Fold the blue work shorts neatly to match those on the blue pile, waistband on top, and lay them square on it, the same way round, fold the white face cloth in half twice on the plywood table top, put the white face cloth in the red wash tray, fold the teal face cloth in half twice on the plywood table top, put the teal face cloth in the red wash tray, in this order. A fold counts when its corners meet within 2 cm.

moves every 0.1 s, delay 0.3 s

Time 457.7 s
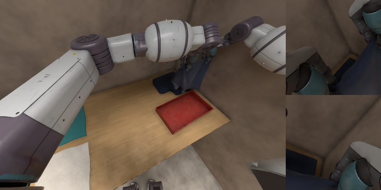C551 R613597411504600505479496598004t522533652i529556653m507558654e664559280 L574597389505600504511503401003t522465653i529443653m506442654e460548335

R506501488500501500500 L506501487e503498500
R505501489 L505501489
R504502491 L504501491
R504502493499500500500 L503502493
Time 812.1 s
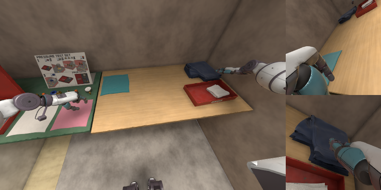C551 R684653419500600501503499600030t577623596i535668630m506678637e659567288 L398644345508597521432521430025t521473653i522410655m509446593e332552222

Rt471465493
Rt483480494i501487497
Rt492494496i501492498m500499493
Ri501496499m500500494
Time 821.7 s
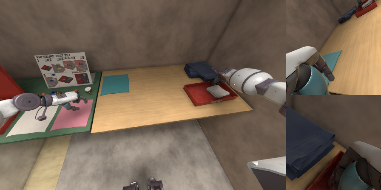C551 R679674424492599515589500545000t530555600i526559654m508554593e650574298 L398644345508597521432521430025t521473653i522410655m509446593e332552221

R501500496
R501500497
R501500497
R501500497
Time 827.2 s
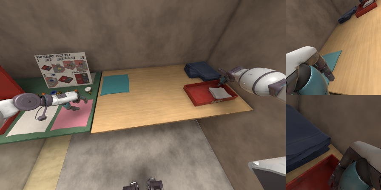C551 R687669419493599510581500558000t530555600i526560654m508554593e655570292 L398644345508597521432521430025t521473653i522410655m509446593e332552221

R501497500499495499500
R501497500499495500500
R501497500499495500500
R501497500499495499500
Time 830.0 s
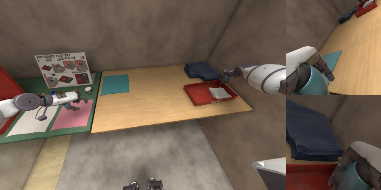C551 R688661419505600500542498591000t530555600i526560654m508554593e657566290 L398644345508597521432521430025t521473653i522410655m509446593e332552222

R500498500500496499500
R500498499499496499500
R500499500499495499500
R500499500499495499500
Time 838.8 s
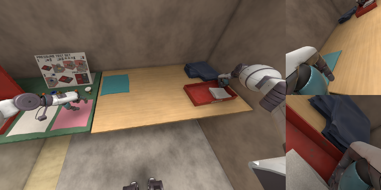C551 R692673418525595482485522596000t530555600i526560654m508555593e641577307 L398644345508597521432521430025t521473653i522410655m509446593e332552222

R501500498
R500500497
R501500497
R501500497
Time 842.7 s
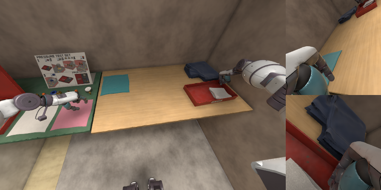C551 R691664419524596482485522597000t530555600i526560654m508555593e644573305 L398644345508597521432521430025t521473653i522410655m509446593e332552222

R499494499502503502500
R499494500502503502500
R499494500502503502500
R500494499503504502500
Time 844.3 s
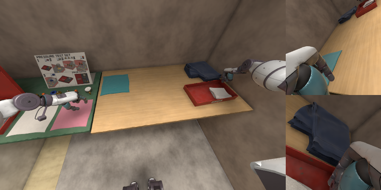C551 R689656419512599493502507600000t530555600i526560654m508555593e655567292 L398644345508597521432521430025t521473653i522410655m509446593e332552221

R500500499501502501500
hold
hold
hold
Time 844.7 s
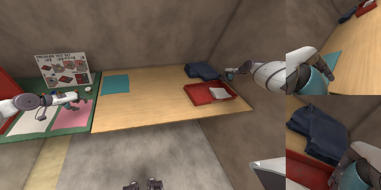C551 R689656418510599495506504600000t530555600i526560654m508555593e657567290 L398644345508597521432521430025t521473653i522410655m509446593e332552221

R495494498501499500500
R490486496501497501500
R485479494502496502500
R478477493503495503500
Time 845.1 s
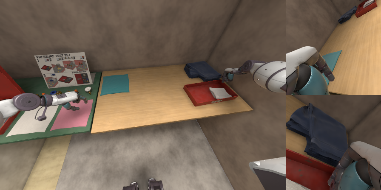C551 R689656418510599495506504600000t530555600i526560654m508555593e657567290 L398644345508597521432521430025t521473653i522410655m509446593e332552221

R472480491502494504500
R466484491501494504500
R462488492500495504500
R460491492499495503500e505491490
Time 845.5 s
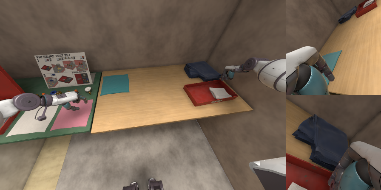C551 R681647416507600500500500600000t530555600i526560654m508555593e662563283 L398644345508597521432521430025t521473653i522410655m509446593e332552221

R460494492499495503500e504492493
R463495493500496503500
R470499494499497502500
R478498497499498502500
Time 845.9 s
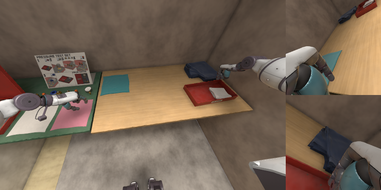C551 R664642413503600500492500600000t530555600i526560654m508555593e665560278 L398644345508597521432521430025t521473653i522410655m509446593e332553222

R488499499
hold
hold
R500500500
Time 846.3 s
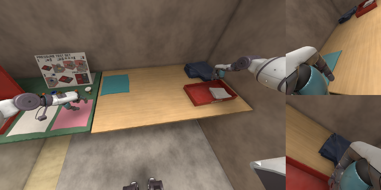C551 R653641411501600500488500599000t530555600i526560654m508555593e666558276 L398644345508597521432521430025t521473653i522410655m509446593e332552222

hold
Rt499500509i498510503
Rt497491533i497530505
Rt494463551i496553503
Rt493441542i497552499
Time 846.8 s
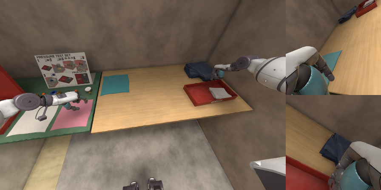C551 R652641411500600500488500599000t530555600i526560654m508555593e666558276 L398644345508597521432521430025t521473653i522410655m509446593e332552222

Rt495442518i499536496
Rt498467501i500522495
Rt499486497
Rt499494499
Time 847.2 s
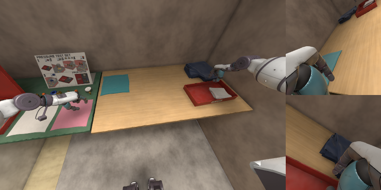C551 R652641411500600500488500599039t524522652i522608658m508555593e666558276 L398644345508597521432521430025t521473653i522410655m509446593e332552222

hold
hold
R492500499t500508502i500498501 L501500502500499500500
R482500498t500512502i499494502 L502500505499498500500
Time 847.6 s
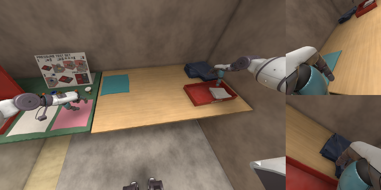C551 R652641411500600500488500599085t521487652i522629653m508555593e666558276 L398644345508597521432521430025t521473653i522410655m509446593e332552222

R471500497t500514501i499491502 L503500509499496500500
R463500496t500512500i500490501 L504500511499495501500
R456500496t500510500i500490500 L505501513498494501500
R452500495t500509500i500491500 L506500515498493501500
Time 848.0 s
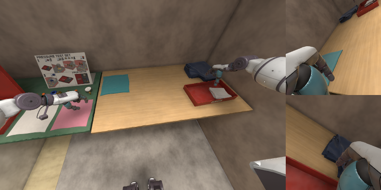C551 R647641410500600500488500599074t521496654i521625654m508555593e666558276 L399644347508598520433520428025t521473653i522410655m509446593e332553223

R450500495t500510500i500490500e497500507 L505500515498493500500
R449500496t500511500i500490500 L505500515499494500500
R449499496t500510500i500490500 L504500514499493501500
R450500495t500509500i500490500 L505500514498493501500
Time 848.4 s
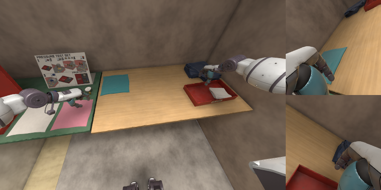C551 R628641408500600500488500599054t521509653i521612655m508555593e666559276 L401644352505598518440518422025t521473653i522410655m509446593e333554228

R450501496t500508500i500490500 L505501514498493501500
R450501497t500507500i501490500 L504501515499493501500
R450500497t500502500i500495500e489507518 L504501515499494501500
R450499497t500498500e488506519 L504500514498494501500
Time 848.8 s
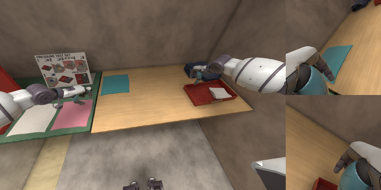C551 R607641406500600500488500599036t521521653i521599655m508555593e663561281 L403644358503599516448515416025t521473653i522410655m509446593e334556234

R449500497501499500500t501505499i501492499m500500499e486508520 L504501513498493500500
R450502496t500501500i500497500m500499500e485510521 L503501513499493500500
R450502496t500503499i500496499 L503501514499493500500
R449502497t500499500i500502500m500500501 L503502514498493500500
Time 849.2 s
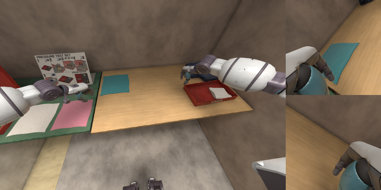C551 R585641405500600500488500599029t521524654i522592655m508555593e659564288 L405645364501599513456512411025t521473653i522410655m509446593e335559240

R449501498500499499500 L503502514499493500500
R449503498e476511526 L502503513499493500500
R449504498e474511526 L502504512498493500500
R449503499e472512525 L502503512498493500500
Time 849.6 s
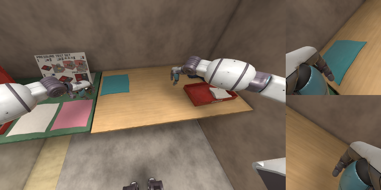C551 R563641404500600501487499599024t522527653i522589654m508554593e652569297 L406645370500599511465510407025t521473653i522410655m509446593e337562246

R449505499500499500500e471513525 L502504512499493500500
R449506499e469513525 L503505513499493500500
R449507499e467513524 L502506513498493500500
R449505501e466512523 L502504514499493500500
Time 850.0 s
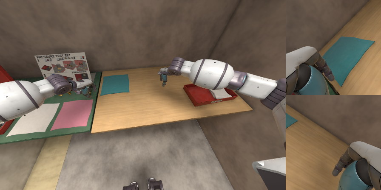C551 R542643403500600500487500599025t522526653i522590655m508554593e641575309 L407647376500600508476508403025t521473653i522410655m509446593e339565252

R450507500500499500500e464512522 L502505513499493500500
R450508500e463513521 L502507512498493499500
R451507501e462512520 L501506514498492500500
R451508501501499500500e461511518 L502507514499493500500e508504516
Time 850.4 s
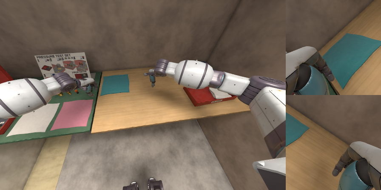C551 R520646403500600500486500599025t522526653i522590655m508554593e626580319 L408649381499600506486505401025t521473653i522410655m509446593e342567257

R452509502e460511517 L502508514499493500500
R452509503e459510515 L502506515499493500500
R453513503e458511513 L501511515498492500500
R454515505e457511511 L501511517499492500500
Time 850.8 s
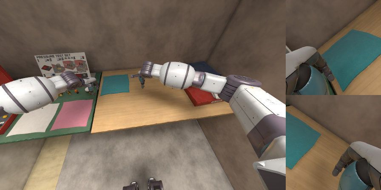C551 R499650403500600500485500599025t522526653i522590655m508554593e610585327 L408652387500600503496503400025t521473653i522410655m509446593e345570264

R458517507e459511509 L501513516499492500500
R463518507e463510507 L501513514500493500500
R472514506 L501511511500495501500
R480510504 L501507508500497501500
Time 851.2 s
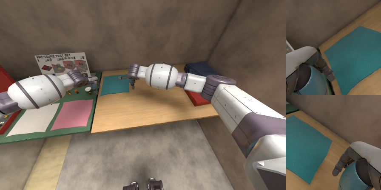C551 R479656405500600500485500599025t522526653i522590655m508554593e592589334 L409657393500600500508500400025t521473653i522410655m509446593e349573271

R490505502 L501503504500498500500
hold
hold
hold
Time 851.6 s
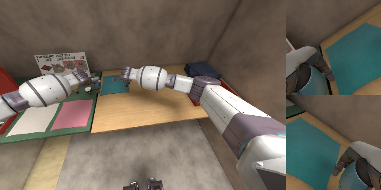C551 R468661407500600500485500599025t522526653i522590655m508554593e579592335 L409660398500600500515500401025t521473653i522410655m509446593e353576276

hold
R500502500 L500502501
R500503501 L500503501
R499504501 L500504501
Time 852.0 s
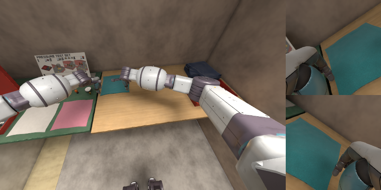C551 R468661407500600500485500599025t522526653i522590655m508554593e578593336 L409661398500600500515500401025t521473653i522410655m509446593e353577276

R499504501 L500504501
R499505501 L500505502501501500500
R499506502 L500505502
R499506502500501500500 L500505501
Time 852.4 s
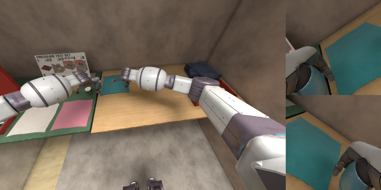C551 R467662407500600500485500599025t522526653i522590655m508554593e577593335 L409662398500600500515500401025t521473653i522410655m509446593e354577276

R499506501 L501505501
R499505501 L501505501
R499505501 L501505501
R500505501 L500505501
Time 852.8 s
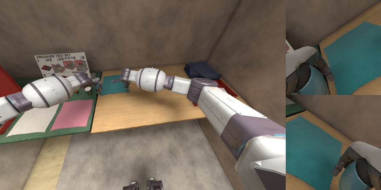C551 R467665408500600500485500599025t522526653i522590655m508554593e576595335 L409664399500600500514500401025t521473653i522410655m509446593e354578276

R500506501 L500506501500501501500
R500506501500501500500 L500506500
R500506500 L500506500
R500506500 L500506500
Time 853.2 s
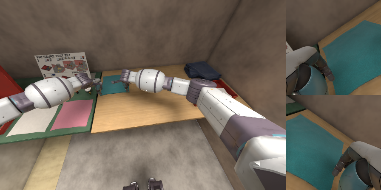C551 R467667408500600500485500599025t522526653i522590655m508554593e575596335 L410666399500600500514500401025t521473653i522410655m509446593e355579277

R500506500 L500505500
R500506500e499500500 L500505500
R500506500e500499500 L500506500
R500505500 L500506500
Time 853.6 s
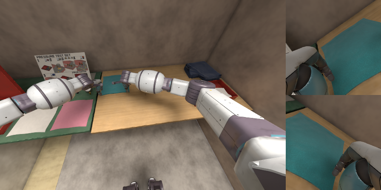C551 R467670409500600500486500599025t522526653i522590655m508554593e575597334 L410669399499600500514500401025t521473653i522410655m509446593e356581277

R500506500 L499506500
R500506500 L499505500
R500506500 L500505500
R500505500 L500505500
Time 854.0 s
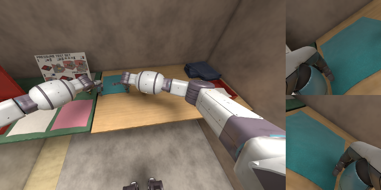C551 R467672409500600500486500599025t522526653i522590655m508554593e574597334 L410671399499600500514500401025t521473653i522410655m509446593e356582277

R500504500 L500505500
R500500500i499500500 L500500500
hold
hold
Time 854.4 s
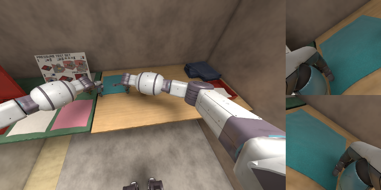C551 R467674409500600500486500599025t522526653i522589655m508554593e574598334 L409673399499600500514501401025t521473653i522410655m509446593e357583278

hold
hold
hold
hold
Rt500503500i500497500 Lt500497500i500503500
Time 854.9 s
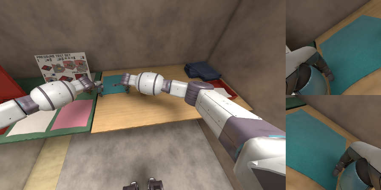C551 R467674409500600500486500599026t522526653i522589655m508554593e574599333 L409673399499600500514501401025t521473653i522410655m509446593e357583277

Rt500505500i501496500 Lt500495500i500504500
Ri501496500 Li500504500
Rt500504500i501495500 Lt500496500i501504500
Rt500503500 Lt500496500i501504500
Rt500503500i500495500 Lt500496500i501504500
Rt500503500i500495500 Lt500496500i500504500
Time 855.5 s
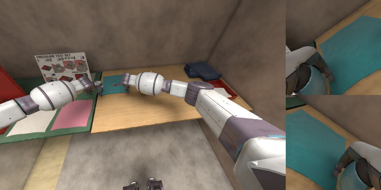C551 R467674409500600500486500599020t522531653i523587655m508554593e574599333 L409673399499600500514501401019t522469653i522414655m509446593e357583277

R499501500t499504500i500495500 L500501500t500496500i500504500
R500502500i500495500 L500502500t500496500i500504500
R500503500t500504500i501495500 L500503501t499496500i500505500
Rt500504500i501494500 L500503500t499496500i500505500
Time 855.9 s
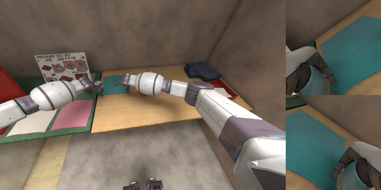C551 R467674409500600500486500599014t522534653i523582655m508554593e574598333 L409673399499600500514501401012t522464653i523418655m509446593e357583277

Rt500504500i501494500 Lt500496500i501505500
Rt500504500i501493500 Lt500495500i501506500
Rt500504500i501493499 L500503500t500495500i501506500
Rt500504500i501492499 Lt500495500i501507500
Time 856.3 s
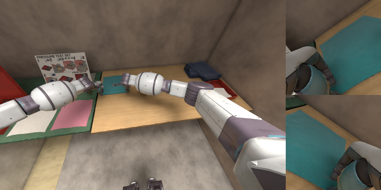C551 R467674409500600501486499599007t521539653i524577655m508554593e573599334 L409674400499600501514501401005t521460653i523422655m509446593e357583278

Rt500504500i501493500 Lt500494499i500502499
Rt500504500 Lt500493499
Rt500505500i501494499 Lt500495498i501508498
Rt500506500i500497499 Lt500491497i502515497m500500497
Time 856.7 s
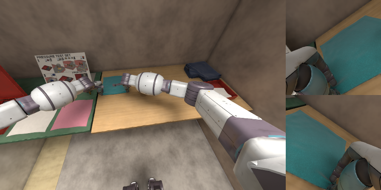C551 R467674409500600501486499599000t522543653i524570655m508554593e573599334 L409673400499600501514501401001t521457654i524425656m509446593e357583278

Rt500507499i500497499 Lt501487495i503519494m500501496
R500502500t500506498i501492498m500500499 Lt501485495i503517494
Rt501512496i503484495m500500496 Li503516494m500500496
Rt502518493i504478492 Lm500500496
